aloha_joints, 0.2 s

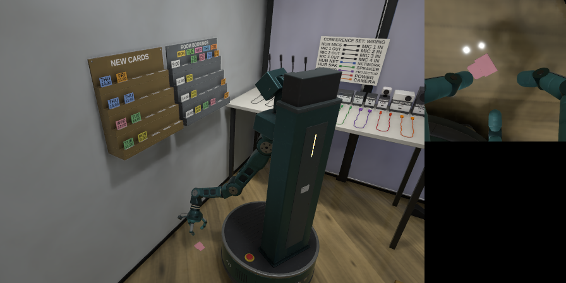R joints -40 22 49 41 -78 74, 331 304 124, 0 0 -100, 70 -71 0, 62, tips 0 -40 146, 34 20 147, -34 20 147. Torso joints 145. Base. Camera -759 770 1367, 78 -42 -46, -48 -88 -1
[-0.701, 0.376, 0.858, 0.715, -1.364, 1.294, 0.42, 0.000, -0.040, 0.146, 0.034, 0.020, 0.147, -0.034, 0.020, 0.147, 0.145, 0.000, 0.000, 0.000]

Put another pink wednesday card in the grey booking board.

[-0.701, 0.368, 0.885, 0.713, -1.378, 1.306, 0.42, 0.000, -0.040, 0.147, 0.034, 0.020, 0.147, -0.034, 0.020, 0.147, 0.120, 0.000, 0.000, 0.000]
